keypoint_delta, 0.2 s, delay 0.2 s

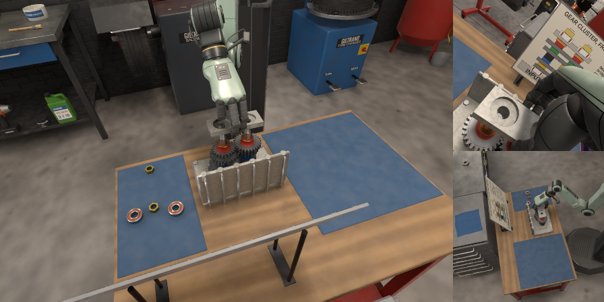R -7 441 562, -1 100 0, 29 1 -96, 52, tips 20 20 149, 30 91 150, 8 91 150, -14 51 67. Base. Camera 666, -4 70 71, 100 6 0

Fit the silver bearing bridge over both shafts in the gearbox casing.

R502501502504499487496500515t502532492i499484497m500485496r500500500 B500500500
